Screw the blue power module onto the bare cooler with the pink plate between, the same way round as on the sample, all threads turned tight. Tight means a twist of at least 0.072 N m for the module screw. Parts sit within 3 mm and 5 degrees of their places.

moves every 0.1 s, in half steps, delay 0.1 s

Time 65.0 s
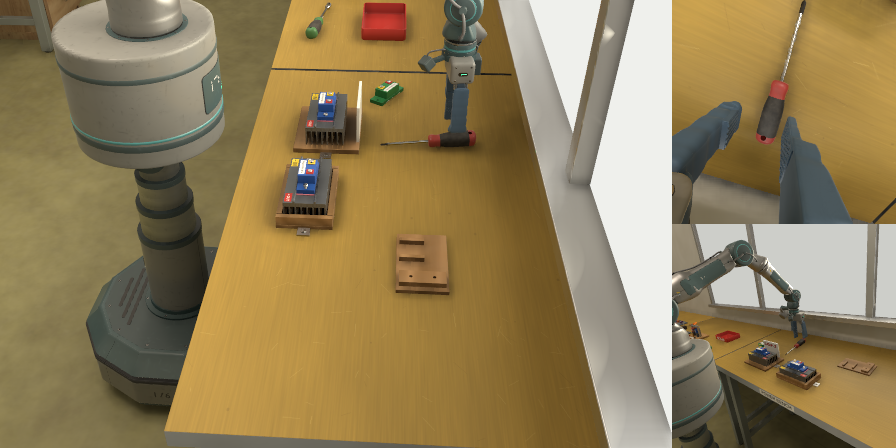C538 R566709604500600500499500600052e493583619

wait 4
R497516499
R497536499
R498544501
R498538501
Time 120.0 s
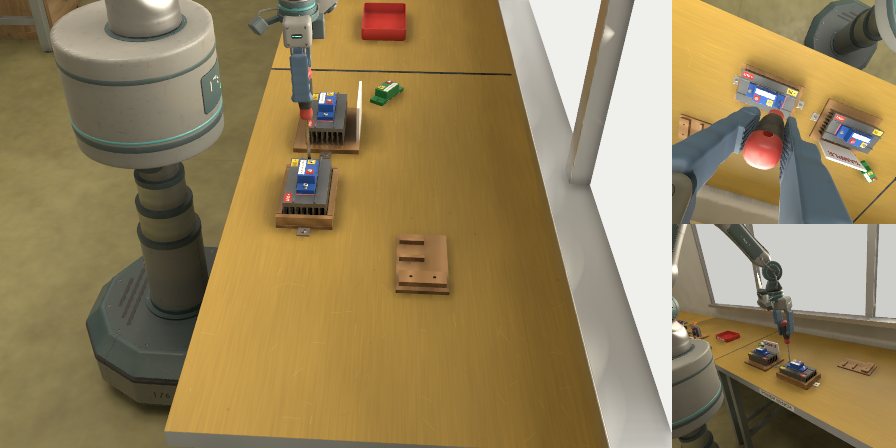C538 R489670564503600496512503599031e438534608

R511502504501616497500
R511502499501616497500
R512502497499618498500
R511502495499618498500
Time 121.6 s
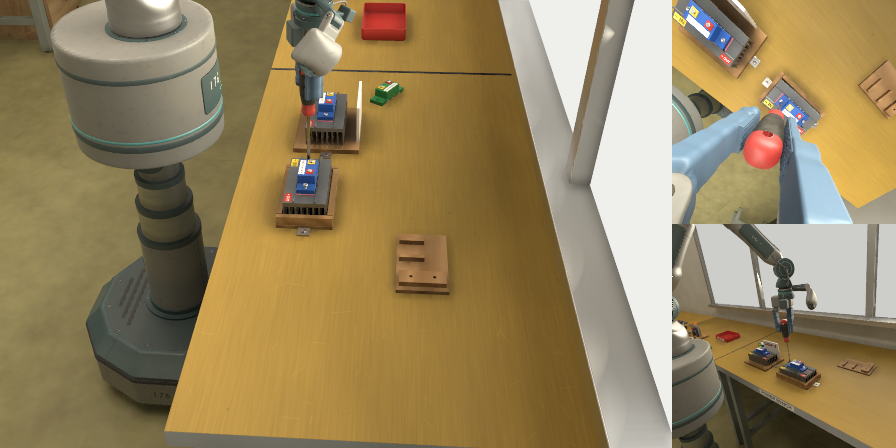C538 R493668559496600500539502408031e443538604

R499494516500398500500
R497494517500388500500
R494492516502386499500
R491492513502386499500
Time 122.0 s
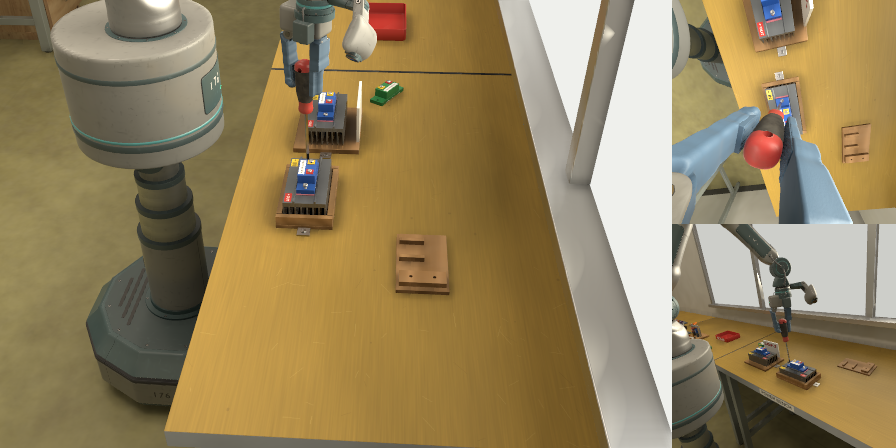C538 R493668561496600497589502455031e442536606

R488494512502386499500
R488494512502386499500
R488494508502386499500
R485494505500386500500
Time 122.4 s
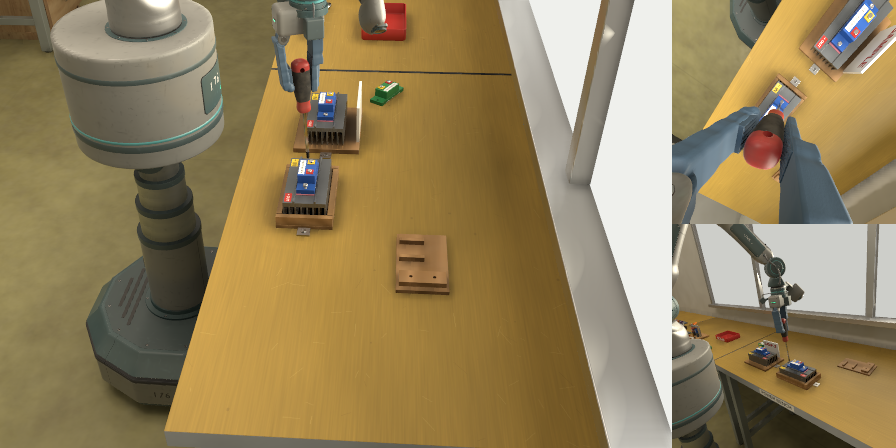C538 R491667564500600496592501539031e439534609

R486494502500384500500
R486494502500384500500
R487496500501384502500
R489496494501386502500
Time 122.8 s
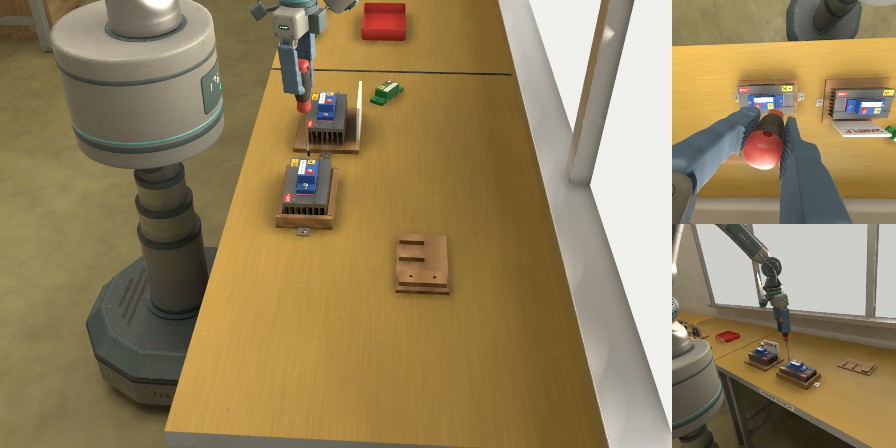C538 R489666564504600497530502595031e436533609

R490496493500386500500
R492496493500384500500
R494496492500384500500
R498496490500384500500
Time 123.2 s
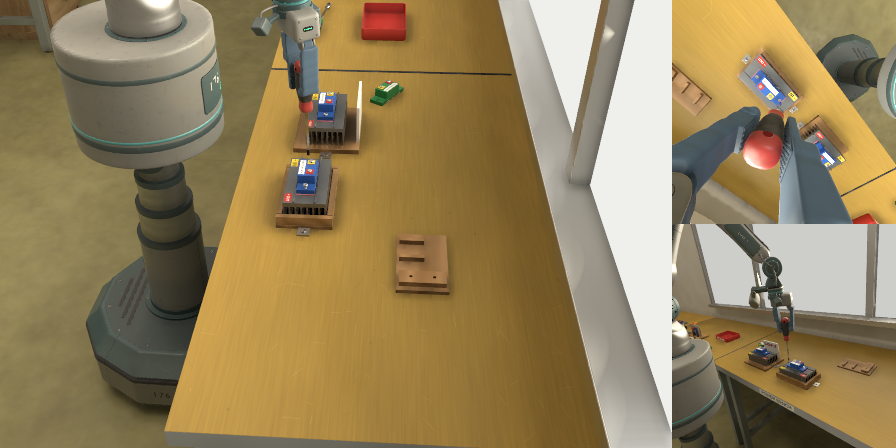C538 R487666562504600500447502584031e435533608

R502496490500384500500
R506496493500384500500
R505496496500390500500
R505496496499410498500
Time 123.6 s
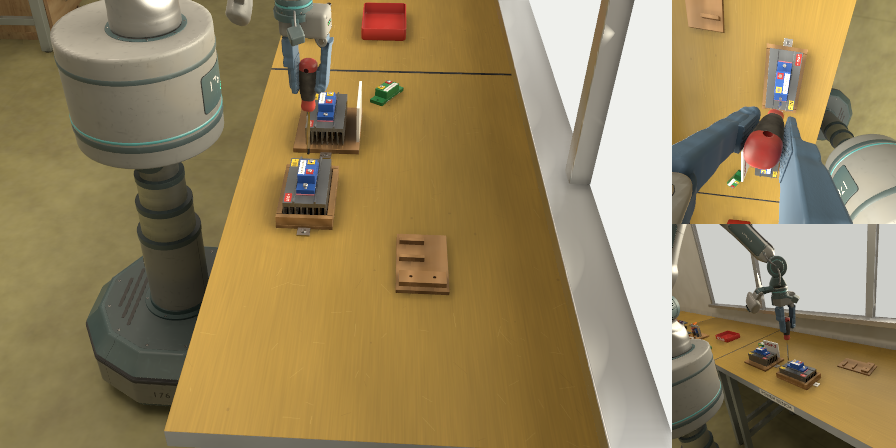C538 R487666560502600504401502513031e437535605

R504496498499434498500
R503498501499464498500
R499498503
R497496504500498500500
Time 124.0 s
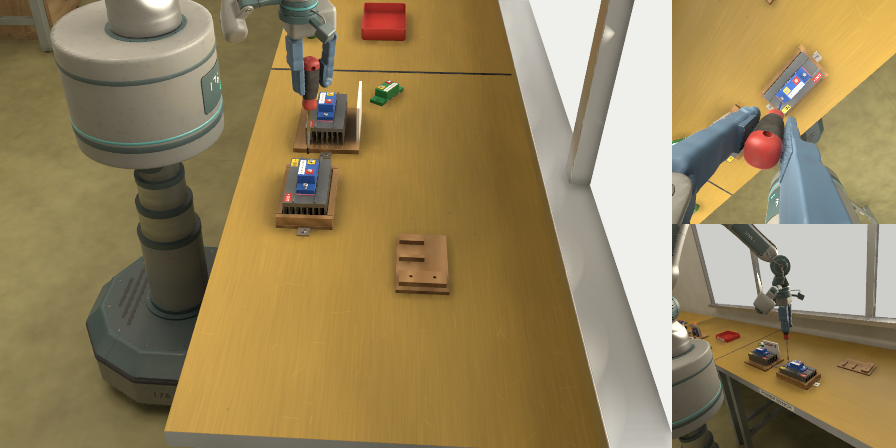C538 R489666559501600505407502463031e438535604

hold
hold
R498498501
hold
hold
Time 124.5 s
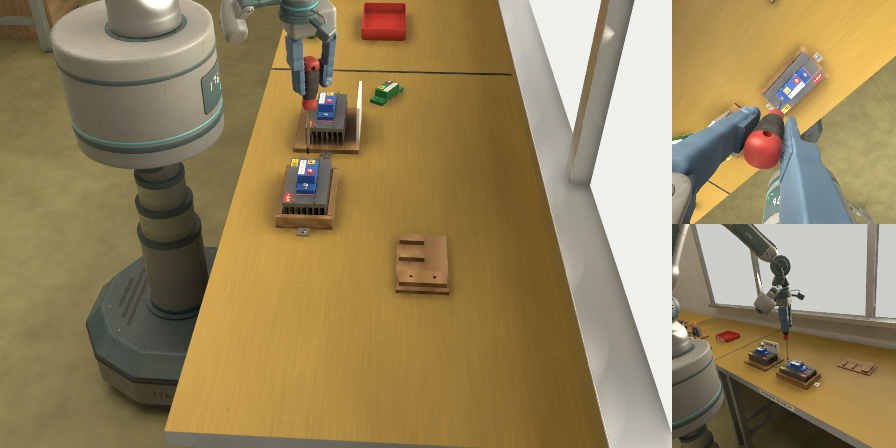C538 R488666559501600505407502462031e438535604

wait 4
R502502495
R504508489
R503512492
R500510500
